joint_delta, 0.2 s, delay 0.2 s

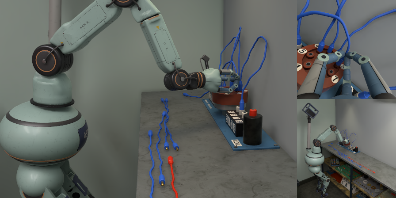R joints 13 40 110 -37 -66 104, 662 -16 158, 93 35 -12, 36 -93 1, 0, tips 0 -13 146, 4 3 147, -5 5 142. Torso joints 276. Base. Camera 331 -1282 432, 0 97 -25, 100 -1 -5

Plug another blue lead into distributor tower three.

R499530488505489489543t500534475i461476454m529481469
